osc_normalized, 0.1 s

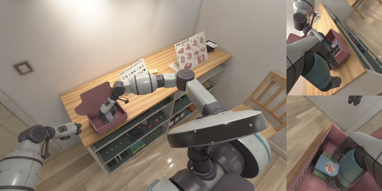R 758 105 895, 10 2 -99, 0 100 2, 53, tips 22 22 153, 30 95 155, 6 94 154. L 691 361 1014, 34 0 -94, 0 100 0, 30, tips 22 -33 153, 30 -83 155, 5 -83 154. Base. Camera 97 266 1839, 53 -39 -75, -60 -80 -1

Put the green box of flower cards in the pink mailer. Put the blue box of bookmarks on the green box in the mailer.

[-0.001, -0.007, 0.133, 0.000, 0.000, 0.000, 0.12, 0.000, 0.000, 0.000, 0.000, 0.000, 0.000, 0.000, 0.000, 0.000, 0.000, 0.000, 0.000, 0.000, 0.000, 0.000, 0.50, 0.000, 0.000, 0.000, 0.000, 0.000, 0.000, 0.000, 0.000, 0.000, 0.000, 0.000, 0.000]
